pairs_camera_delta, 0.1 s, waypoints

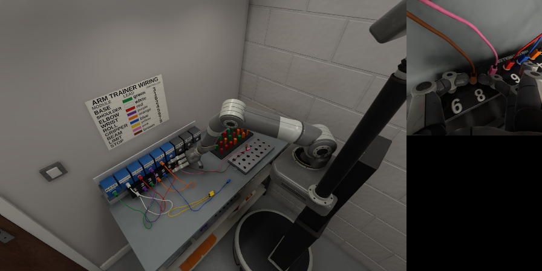R -138 194 1324, -60 51 62, -66 11 -74, 17, tips 0 -23 156, 30 106 171, 0 18 160, -30 111 167. Base. Camera 1084, -2 -74 -67

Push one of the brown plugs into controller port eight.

position x=+0 y=+1 z=-1 rotation rx=+0.9 ry=-0.5 rz=-0.1 grip=+1 thumb thumb_x=+0 thumb_y=+1 thumb_z=+0 index index_x=+0 index_y=+0 index_z=+0 middle middle_x=+0 middle_y=+0 middle_z=+0 ring ring_x=+0 ring_y=-1 ring_z=+1
